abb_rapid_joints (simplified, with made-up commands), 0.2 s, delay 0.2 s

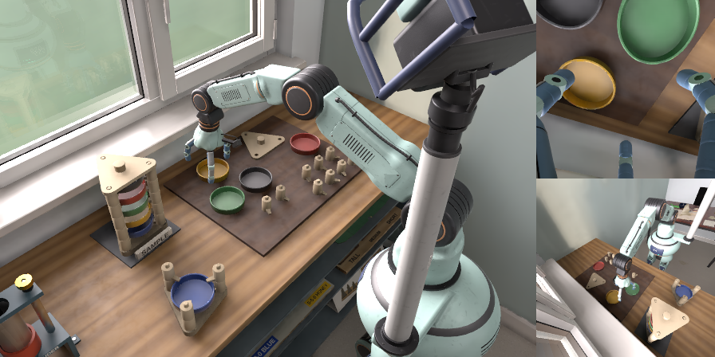R joints -5 54 61 0 55 -78, 674 58 123, 10 1 -100, 11 99 2, 123, tips 0 -70 147, 60 35 147, -60 35 146. Torso joints 318. Base. Camera -195 761 1041, 50 -56 -66, -74 -67 2
MoveAbsJ [-4.9,54.4,60.5,-0.3,55.3,-78.4], v10, fine, tool0;
g_MoveTo 122.9;
Set_thumb [0.0,-69.6,146.9];
Set_index [60.1,34.7,146.9];
Set_middle [-59.9,34.8,146.4];
Set_torso [318.2];
Set_base [0.0,0.0,0.0];

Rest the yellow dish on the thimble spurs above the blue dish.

MoveAbsJ [-0.3,65.9,40.1,-0.4,63.2,-74.0], v500, fine, tool0;
g_MoveTo 123.1;
Set_thumb [0.0,-69.7,146.8];
Set_index [60.9,35.3,146.4];
Set_middle [-60.2,34.3,146.7];
Set_base [-0.1,0.1,0.0];
